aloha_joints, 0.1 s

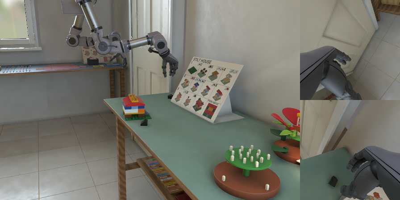R joints 13 2 91 26 -76 -41, 530 -213 157, 0 0 -100, 75 66 0, 44, tips 15 18 124, 23 76 126, 5 76 126, -11 40 66, -27 38 60. L joints -29 11 126 -4 -89 -1, 218 358 152, -47 26 -85, -88 -3 48, 96, tips 15 12 123, 26 -105 124, 5 -106 125, -16 -106 122, -39 -101 104. Torso joints 576. Base. Camera 227 -1790 428, 12 96 -26, 99 -12 0
[-0.500, 0.197, 2.202, -0.066, -1.557, -0.017, 1.00, 0.015, 0.012, 0.123, 0.026, -0.105, 0.124, 0.005, -0.106, 0.125, -0.016, -0.106, 0.122, -0.039, -0.101, 0.104, 0.231, 0.037, 1.584, 0.459, -1.322, -0.715, 0.45, 0.015, 0.018, 0.124, 0.023, 0.076, 0.126, 0.005, 0.076, 0.126, -0.011, 0.040, 0.066, -0.027, 0.038, 0.060, 0.576, 0.000, 0.000, 0.000]

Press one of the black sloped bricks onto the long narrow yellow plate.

[-0.499, 0.198, 2.202, -0.064, -1.559, -0.016, 1.00, 0.015, 0.012, 0.123, 0.026, -0.105, 0.124, 0.005, -0.106, 0.125, -0.016, -0.106, 0.122, -0.040, -0.102, 0.103, 0.256, 0.020, 1.457, 0.455, -1.238, -0.758, 0.46, 0.015, 0.017, 0.124, 0.023, 0.076, 0.125, 0.005, 0.076, 0.125, -0.012, 0.040, 0.066, -0.027, 0.037, 0.059, 0.576, 0.000, 0.000, 0.000]
